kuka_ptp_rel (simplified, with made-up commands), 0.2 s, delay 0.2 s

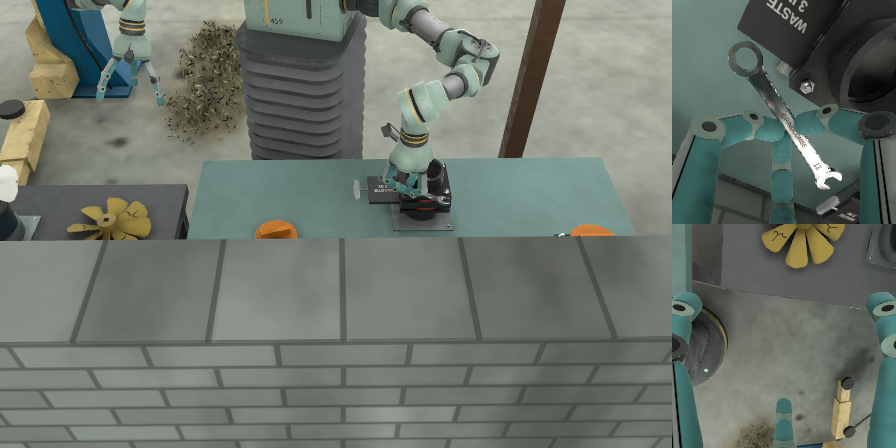R joints 85 65 -66 131 -145 128 -69, 431 -322 1073, 32 -9 -94, -9 -99 7, 142, tips 0 -82 147, 71 41 147, -71 41 147. L joints 81 56 -72 82 -139 124 152, 533 410 1005, 0 -2 -100, -98 17 0, 6, tips 0 18 134, 6 -5 134, -5 -6 133. Torso joints 397. Base. Camera 1559 534 1979, -66 -19 -73, -27 96 -1

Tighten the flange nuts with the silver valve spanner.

R: PTP_REL {A1 0.02, A2 0.03, A3 0.02, A4 0.09, A5 0.01, A6 0.03, A7 0.04}
L: PTP_REL {A1 -4.31, A2 -2.26, A3 1.63, A4 -5.04, A5 0.12, A6 -5.26, A7 1.35}
L: GRIP(0.0)
